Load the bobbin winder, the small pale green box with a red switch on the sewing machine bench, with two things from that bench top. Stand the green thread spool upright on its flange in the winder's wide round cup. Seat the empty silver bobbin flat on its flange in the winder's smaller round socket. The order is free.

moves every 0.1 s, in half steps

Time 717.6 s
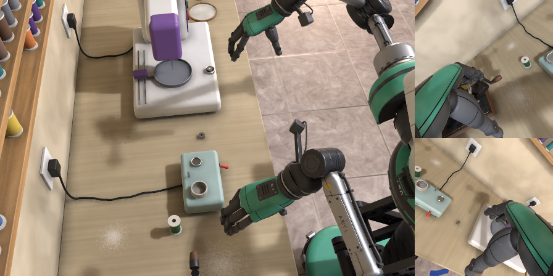C553 R522704475500600499400500491096t515488623i521606624m504606625r487607622l472604602e603704518 L514712363499600500599501510096t515512623i521394624m504394625r487393622l472396602e571693291

hold
R494514499t500506501i500494501m500494500r500494500l500496502
R482536498500498500500t500511501i500489501m500488500r500488500l500491504
R466564498t500512501i500488501m500488500r500488500 L500500500
R455584497500496500500t500513500i500488500m500488500r500488500l500496502
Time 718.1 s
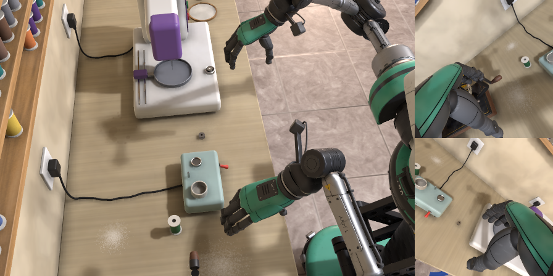C553 R517713474500600499401500490079t515500624i521593626m504594625r488594622l472596606e601709518 L514712363499600500599501510096t515512623i521394624m504394625r487393622l472396602e571693291

R449596496500496500500t500512500i500489500m500488500r500488500l500495503
R449600494500496500500t500512500i500489500m500488500r500488500l501490503
R449598496502496502500t500512500i500489500m500488500r500488500l501485502
R449598494500494502500t500511500i500489500m500488500r500488500l500485501e489526493
R447598494500494502500t500510500i500488500m500488500r500488500l500488500
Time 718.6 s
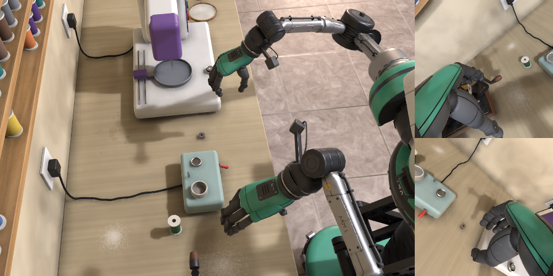C553 R504739473501600500401500485042t515518624i521575626m504575625r488575622l473578609e596722516 L514712363499600500600501510096t515512623i521394624m504394625r487393622l472396602e571693291

R445596496500494502500t500509500i500494500m500495500r500495500l500495500
R445598496t500502500i500495500m500496500r500496500l500495500
R447598496500496500500t500503500m500498500l500496500
R449596496500496502500t500502499i500496499
R451590496500496502500t501510498i500494499m500496499
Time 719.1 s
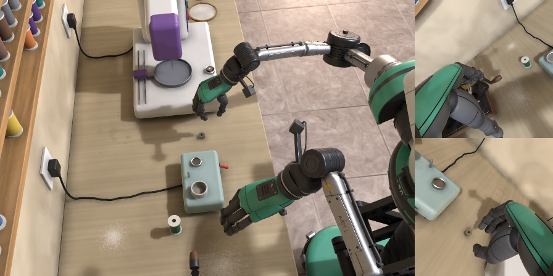C553 R490764472500600499402500481028t515525624i521567625m504569625r488569622l473571609e589735511 L514712363499600500600501510096t515512623i521394624m504394625r487393622l472396602e571693291

R459576497500496502500t500501500i500501500m500499500
R468556498
R482534500
R492514501i500501500m500501500
hold
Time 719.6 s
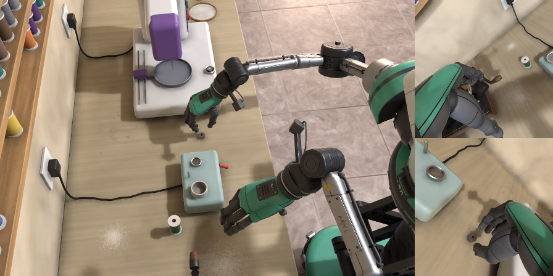C553 R485774472500600500402500479028t515526624i521568625m504568625r488569622l473571609e586742507 L514712363499600500600501510096t515512623i521394624m504394625r487393622l472396602e571693291

hold
hold
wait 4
R494516499
R490534497
R490542497
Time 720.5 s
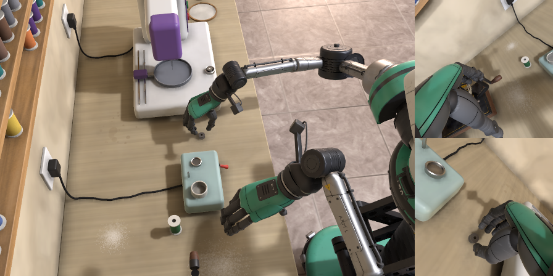C553 R483779471500600500402500480028t515526624i521568625m504568625r488569622l473571609e585744506 L514712363499600500600501510096t515512623i521394624m504394625r487393622l472396602e571693291

R496538498
R500528500
R502520500
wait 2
R500502500
hold
Rt500502500i500498500m500497500r500497500l500498500
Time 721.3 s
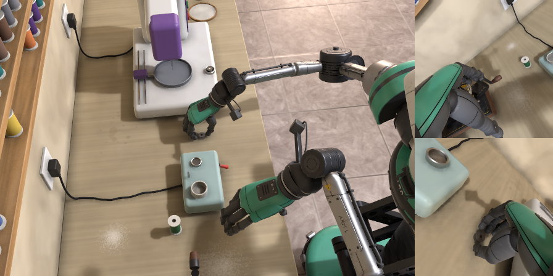C553 R483784471500600500402500480028t515525624i521568625m504568625r488569622l473571609e586746505 L514712363499600500600501510096t515512623i521394624m504394625r487393622l472396602e571693291

R500498498t500505500i500496500m500495500r500495500l500495500
R500496498i500495500m500495500r500495500
Rt500505500i500495500m500495500r500495500l500495500
Rt500504500i500496500l500496500
R500496500i500499500m500499500
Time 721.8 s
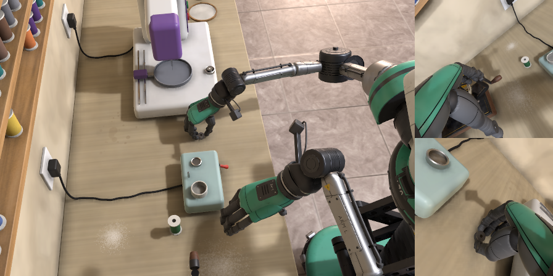C553 R483784471500600500402500480016t515531624i521563626m504561625r488562622l473564609e586746505 L514712363499600500600501510096t515512623i521394624m504394625r487393622l472396602e571693291

Rt501506498i500497499m500499499r500496500l500496500
Rt501510497i500494498m500498499
hold
R500496500500498500500t501509497i499492498m500497499r500497500l500497500
R500478498500496500500
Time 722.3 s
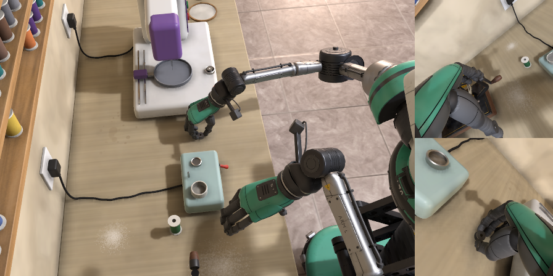C553 R483783471500600500402500479013t515534624i521563625m504560625r488558622l473560609e585746505 L514712363499600500600501510096t515512623i521394624m504394625r487393622l472396602e571693291

R499456490502494500500
R498432466502492500500
R497422438500490500500
R494422416500490500500
R493430404500490500500
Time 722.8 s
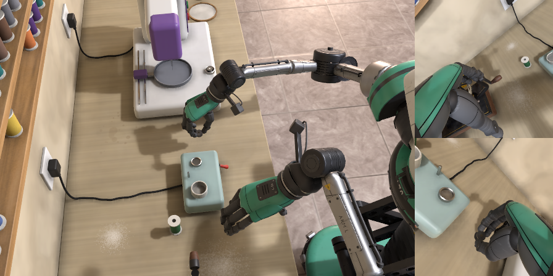C553 R482767460500600500404500472013t515534623i521563626m504560625r488556622l473558609e578744502 L514712363499600500600501510096t515512623i521394624m504394625r487393622l472396602e571693291

R492444398500490500500
R492460400500490500500
R494484418500490500500
R497502440500492500500
R498508468
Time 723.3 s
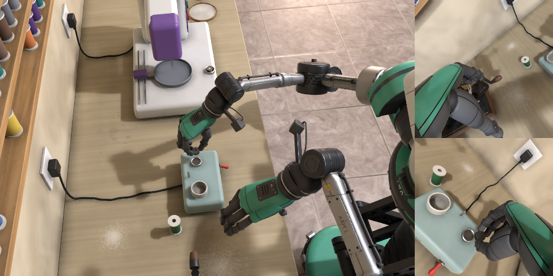C553 R480760438500600501407500464013t515534623i521563626m504560625r488556622l473558609e567746491 L514712363499600500600501510096t515512623i521394624m504394625r487393622l472396602e571693291

hold
hold
hold
R502512500
R502526500
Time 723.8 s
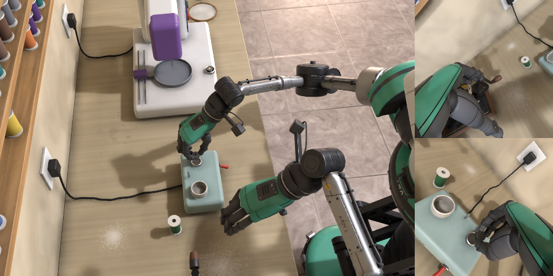C553 R480762437500600501407500464013t515534623i521563626m504560625r488556622l473558609e566746490 L514712363499600500600501510096t515512623i521394624m504394625r487393622l472396602e571693291

R502528502t500508498i500492497
R500520502
R500514500
R500512498
hold
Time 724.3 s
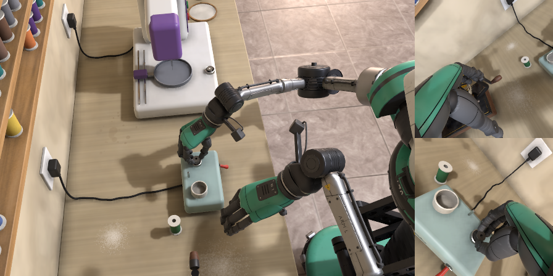C553 R480767437500600501407500464013t514533624i521562625m504560624r488556622l473558609e568748491 L514712363499600500600501510096t515512623i521394624m504394625r487393622l472396602e571693291

R502502500
hold
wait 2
R498500500
hold
hold
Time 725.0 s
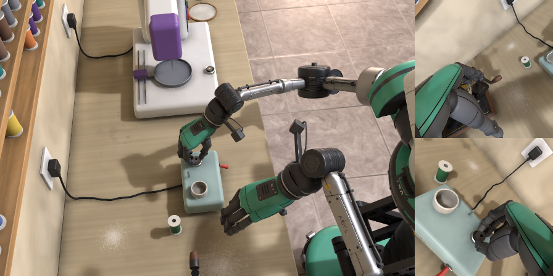C553 R480767437500600501407500464013t514533624i521562625m504560624r488556622l473558609e568748490 L514712363499600500600501510096t515512623i521394624m504394625r487393622l472396602e571693291

hold
R500498498t501505499i500497499m500499500
R500496500t501500500i500499500m500499500
R500496500t500499500i500501500m500501500r500501500l500501500
R502496500t500498500i500501500m500502500r500502500l500502500
R502492500500498500500t500498500i500502500m500503500r500503500l500503500
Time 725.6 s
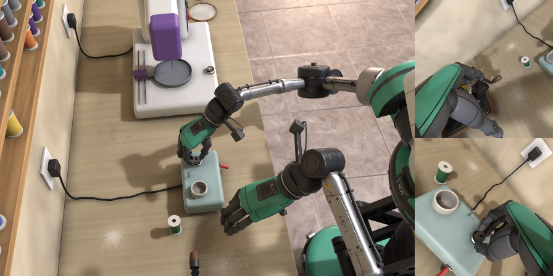C553 R480766437500600500407500464017t515530624i521563625m504561625r488557622l473559609e568748490 L514712363499600500600501510096t515512623i521394624m504394625r487393622l472396602e571693291

R500486500500496500500t500498500i500503500m500503500r500504500l500504500
R498474496500496500500t500492500i500509500m500510500r500509500l499511500
R494464483500494500500t500487500i500514500m500515500r500520500l498518500
R484464454500494500500t500488500i500510500r500517500l499516500
R475474424500492500500l501510500
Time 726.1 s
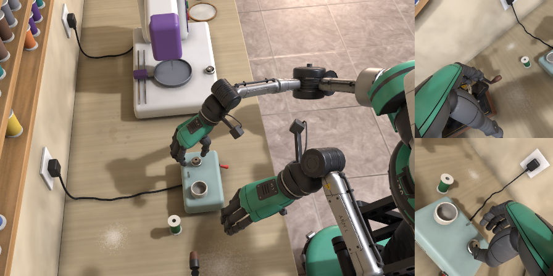C553 R478759431500600500409500459044t515518624i521577625m504577625r487577622l472579610e564746487 L514712363499600500600501510096t515512623i521394624m504394625r487393622l472396602e571693291

R471490405500492500500i500501500
R468500399500492500500
R468506399500494500500
R468508401498492502500
R471512405498492502500
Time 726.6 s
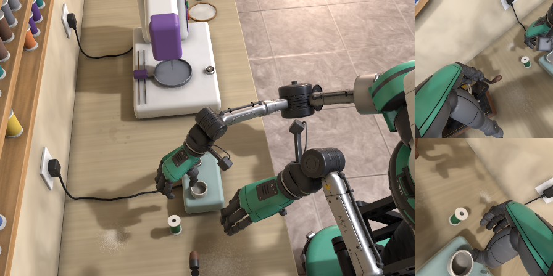C553 R470760405501600500412501453047t514516624i521577625m504577625r487578622l473581610e552744468 L514712363499600500600501510096t515512623i521394624m504394625r487393622l472396602e571693291

R472516415498494502500
R478518432500496502500
R484518454500496502500
R493512477
hold
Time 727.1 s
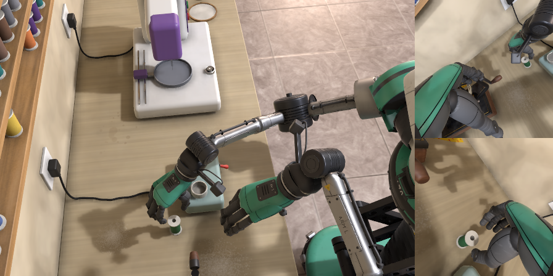C553 R466764392500600500414500450047t514516624i521577625m504577625r488578622l473581610e548742456 L514712363499600500600501510096t515512623i521394624m504394625r487393622l472396602e571693291

hold
hold
R498518496e500502504
R495536493
R495546495
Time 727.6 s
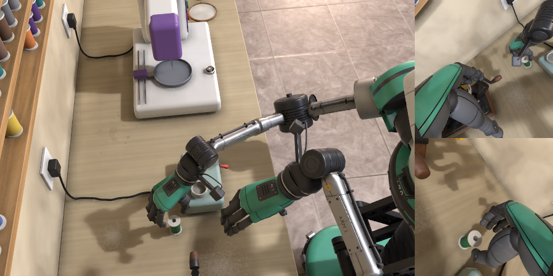C553 R465769391500600500413500450047t514516624i521577625m504577625r487578622l473581610e548743456 L514712363499600500599501510096t515512623i521394624m504394625r487393622l472396602e571693291

R500540496
R502530498
R502520500
R500510500
hold
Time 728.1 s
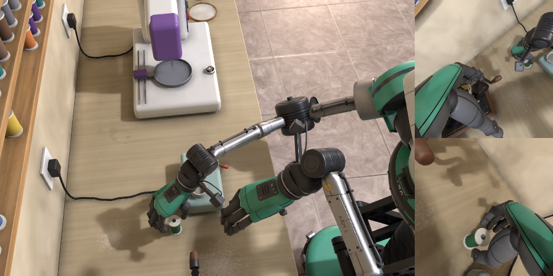C553 R465775391500600500413500450047t514516624i521577625m504577625r488578622l473581610e549746456 L514712363499600500600501510096t515512623i521394624m504394625r487393622l472396602e571693291

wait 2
Rt501506500i500495500m500496500r500495500l500497500
hold
Rt500505500i500495500m500496500r500495500l500497500
Rt500504500i500495500m500496500r500494500l500497500
Rt500503500i500495500m500496500r500494500l500497500
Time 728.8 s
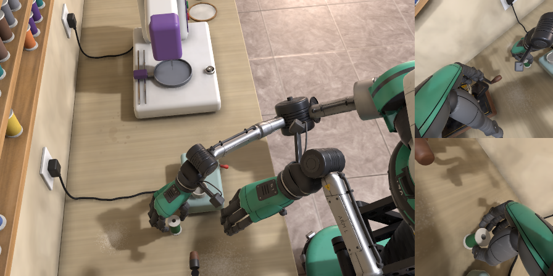C553 R465775391500600500413500450035t515522624i521571625m504572625r488572622l473577610e549746456 L514712363499600500600501510096t515512623i521394624m504394625r487393622l472396602e571693291

Rt500503500i500495500m500496500r500494500l500497500
Rt500503500i500495500m500496500r500494500l500497500
Rt500499500i499500500m500496501r500494500l500496500
Ri500501500m500496501r500494500
Rm500496500r500494500l500496500
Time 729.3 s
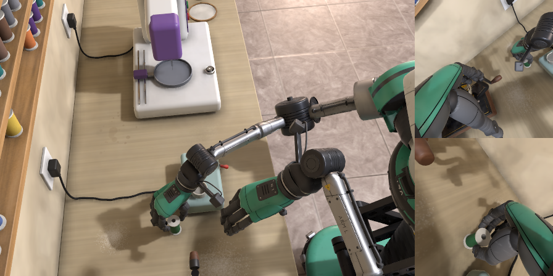C553 R465775391500600500413500450030t515522624i521568626m504566626r488562622l473572610e549746456 L514712363499600500600501510096t515512623i521394624m504394625r487393622l472396602e571693291

Rm500494500r500494500l500496500
Rt500505499i500497499m500499499r500501500l500492500
Rt500510498i500495499
Rt501513498i500494499m500499499
Rt500508499i500496499
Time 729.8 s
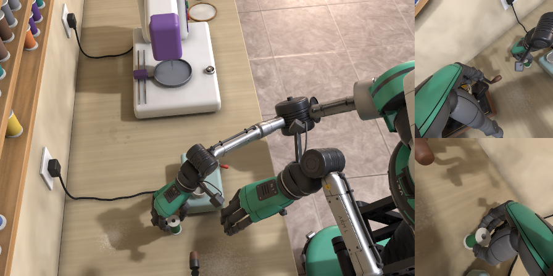C553 R465775391500600500413500450027t515524624i521567625m504566625r488561622l473563610e549746456 L514712363499600500600501510096t515512623i521394624m504394625r487393622l472396602e571693291

Rm500496499
Rt500506499i499495499r500499500
hold
hold
R500478502
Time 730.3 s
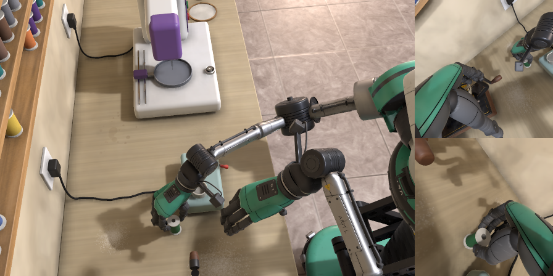C553 R465775391500600500413500450027t515524624i521567625m503565626r488560622l473563610e549746456 L514712363499600500600501510096t515512623i521394624m504394625r487393622l472396602e571693291

R502454502500502500500
R505420507
R514404516500504500500
R531406539500504500500
R550424561500504498500
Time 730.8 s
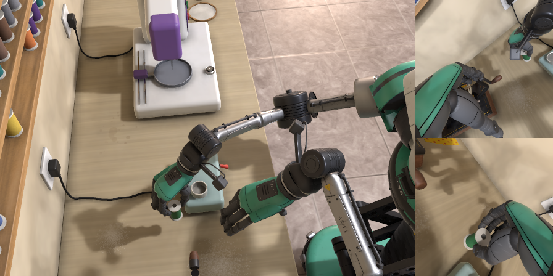C553 R468756395500600500412500452027t515524624i521567625m503565626r488560622l473563610e548741459 L514712363499600500600501510096t515512623i521394624m504394625r487393622l472396602e571693291

R559446576500504498500t500509498i500495499
R562464577500504498500t500510498
R554488562t500511498i500494499
R540506546500502498500t500512497i500492498m501494498r500499500l500498500e528510549
R521512524
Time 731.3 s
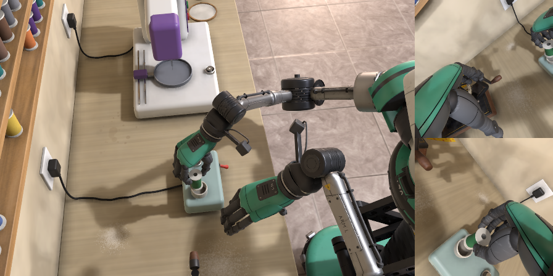C553 R481749411500600499411499455026t515525624i521566626m504565626r488560622l473562610e554744475 L514712363499600500600501510096t515512623i521394624m504394625r487393622l472396602e571693291

Rt500510498i499494498
Rt500508499i499495499m500495499
hold
R500502500m500496499
R500514500
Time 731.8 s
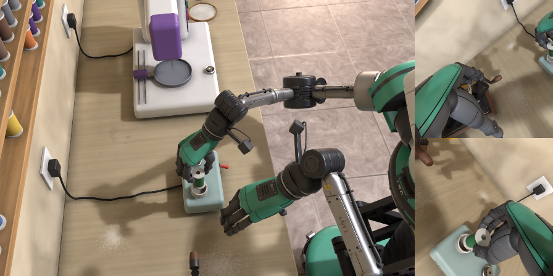C553 R482750412500600499411500455027t515524625i521566626m504565626r488559622l473561610e555744476 L514712363499600500600501510096t515512623i521394624m504394625r487393622l472396602e571693291

R500528500
R500532500
R500530500
R500526500
R500524500
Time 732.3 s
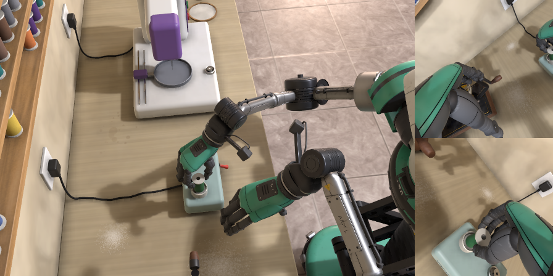C553 R482757412500600499411500455027t515524625i521566626m504565626r488559622l473561610e557747477 L514712363499600500600501510096t515512623i521394624m504394625r487393622l472396602e571693291

R500516500
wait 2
Rt501508499i500496499m500497499
R500498500t500503500i500499500m500499500
Rt500499500i500501500m500501500r500501500l500501500
R500496500t500499500i500501500m500501500r500502500l500502500
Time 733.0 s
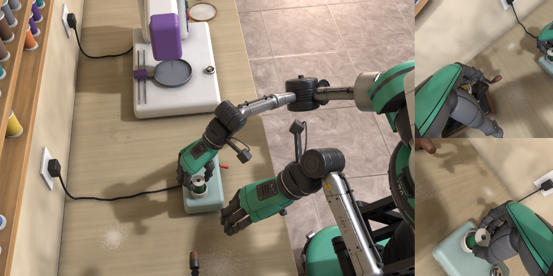C553 R482759412500600499411500455029t515522625i521567626m503566626r488560622l473561610e558747477 L514712363499600500600501510096t515512623i521394624m504394625r487393622l472396602e571693291

Rt500498500i500502500m500502500r500503500l500503500
R500494500t500498500i500503500m500503500r500503500l500503500
R500492500t500495500i500506500m500507500r500507500l500507500
R500486500t500492499i500510499m500511499r500516500l500512500
R500472500t500495499l500512500
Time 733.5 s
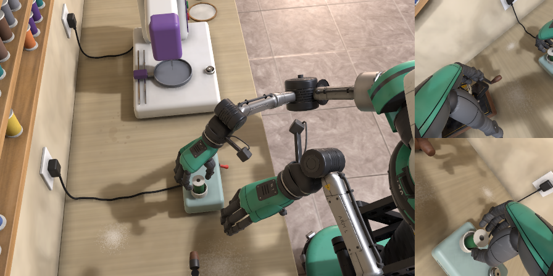C553 R482757412500600499411500455045t515516625i521575625m503575626r487573622l473572610e557747477 L514712363499600500600501510096t515512623i521394624m504394625r487393622l472396602e571693291

R502454504t500498500i500504500l500511500
R512434519
R523422538
R535430556m501500500
R540448566t500501500
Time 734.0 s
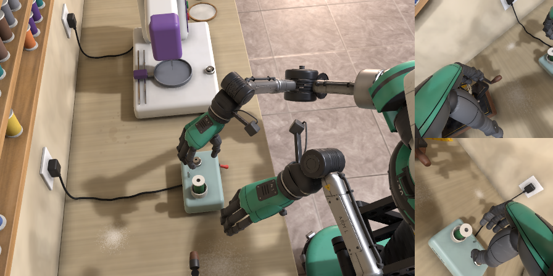C553 R487741421500600499411499455048t515515625i521578625m504578625r487578622l473581610e556741480 L514712363499600500600501510096t515512623i521394624m504394625r487393622l472396602e571693291

R535466558
R527476543
R515488522
hold
hold
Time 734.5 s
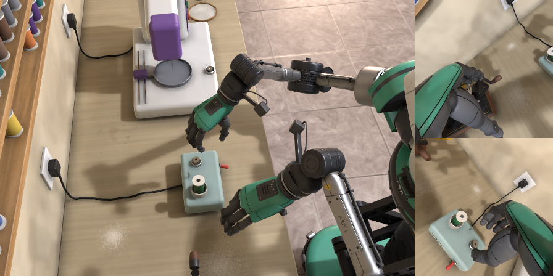C553 R491737428500600499411500455047t515516625i521578625m504578625r487578622l473581610e560740487 L514712363499600500600501510096t515512623i521394624m504394625r487393622l472396602e571693291

hold
R490516503500504500500
R479536507500506500500
R465560512502508500500
R457572515502510500500
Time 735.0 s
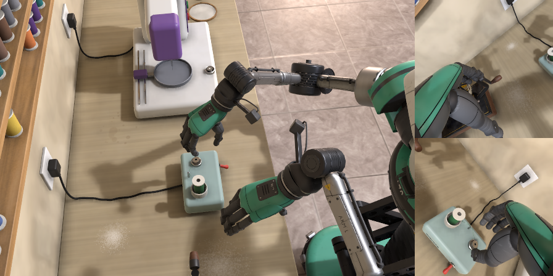C553 R486745430501600500409501459047t515516625i521578625m504578625r487578622l473581610e561742487 L514712363499600500600501510096t515512623i521394624m504394625r487393622l472396602e571693291

R456576515500512500500
R459572515500512502500
R469558510500510502500
R477544507500510502500
R482530504500510502500
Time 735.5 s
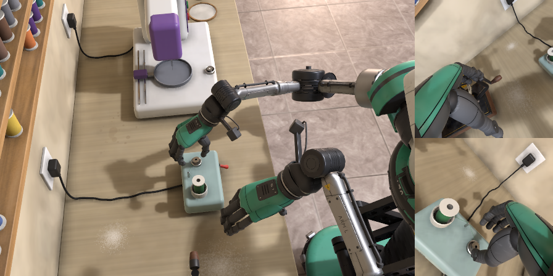C553 R477760433500600500405500468047t515516625i521578625m504578625r487578622l473581610e563747486 L514712363499600500600501510096t515512623i521394624m504394625r487393622l472396602e571693291

R488524503500508502500
R494514501500504500500
hold
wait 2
R500500500
R496504502
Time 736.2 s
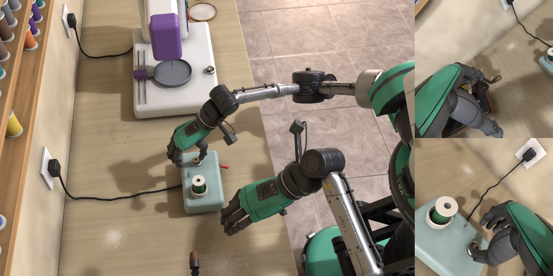C553 R476763433500600500405500470047t515516625i521578625m504578625r487578622l473581610e563748485 L514712363499600500600501510096t515512623i521394624m504394625r487393622l472396602e571693291

R496506502
R496504500
R498502500
R498500500
hold
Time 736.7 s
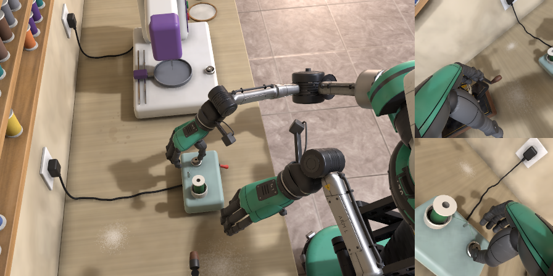C553 R475764434500600500405500470047t515516625i521578625m504578625r487578622l473581610e563748485 L514712363499600500600501510096t515512623i521394624m504394625r487393622l472396602e571693291

R500500500
hold
hold
R500500500
R498500500
R498502500
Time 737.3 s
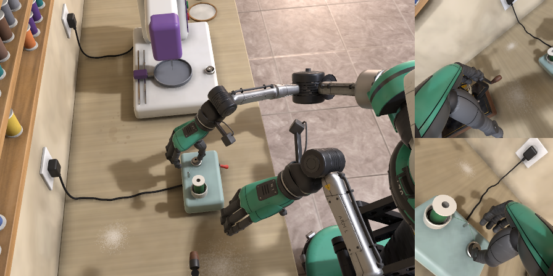C553 R475765434500600500405500470047t515516625i521578625m504578625r487578622l473581610e563748485 L514712363499600500600501510096t515512623i521394624m504394625r487393622l472396602e571693291

hold
hold
hold
R500486500
R502468502
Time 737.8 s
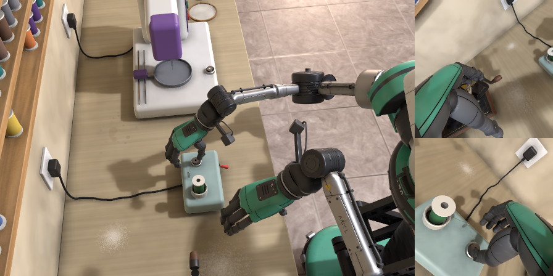C553 R475763434500600500405500470047t515516625i521578625m504578625r487578622l473581610e563748484 L514712363499600500600501510096t515512623i521394624m504394625r487393622l472396602e571693291

R509440511e491474511
R521420524
R533414544
R541424558
R539444556
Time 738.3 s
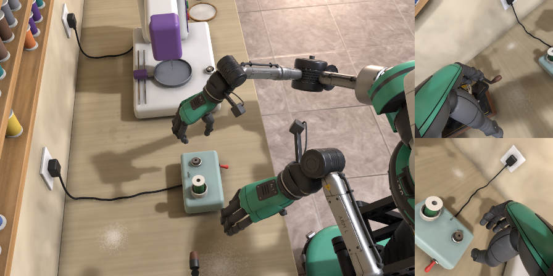C553 R482745443500600500404500470047t515516625i521578625m504578625r487578622l473581610e564741491 L514712363499600500600501510096t515512623i521394624m504394625r487393622l472396602e571693291

R529460543
R517480522
hold
hold
R500500500
